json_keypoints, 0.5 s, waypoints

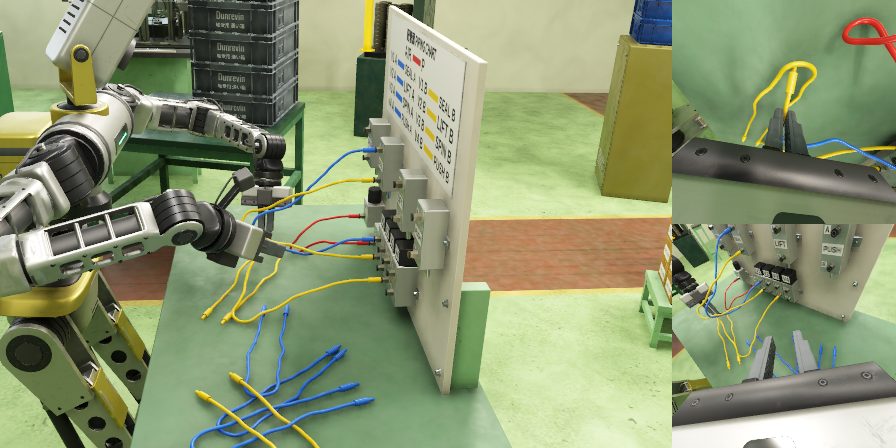R 389 -318 282, 59 63 -51, 73 -69 0, 26. L 383 150 85, -6 -33 -94, 98 -18 0, 5. Base. Camera 383 -1331 758, 10 91 -39, 99 -9 3
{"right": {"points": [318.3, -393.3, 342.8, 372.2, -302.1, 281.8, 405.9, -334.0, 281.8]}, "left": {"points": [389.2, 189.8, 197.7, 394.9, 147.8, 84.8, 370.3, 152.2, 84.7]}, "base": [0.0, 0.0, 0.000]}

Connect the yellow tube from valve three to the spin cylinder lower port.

{"right": {"points": [318.2, -393.5, 342.9, 372.2, -302.3, 281.9, 405.9, -334.2, 281.8]}, "left": {"points": [393.0, 209.6, 197.3, 392.7, 146.9, 94.5, 372.6, 150.5, 94.4]}, "base": [0.2, 0.0, 0.000]}
